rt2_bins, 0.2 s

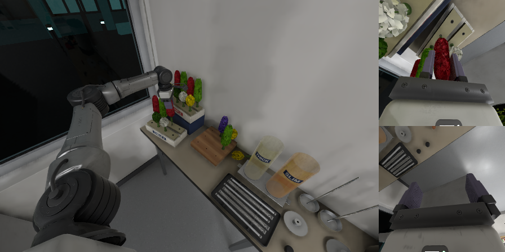R 550 -204 401, 0 0 -100, 0 -100 0, 94. L 353 702 231, 8 -4 -100, -51 -86 0, 31. Base. Head 66 45. Camera 193 74 696, 29 64 -71, 91 -41 0

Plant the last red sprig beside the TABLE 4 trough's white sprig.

0 128 128 128 128 128 128 0 128 128 123 128 128 128 191 128 128 128 128 128
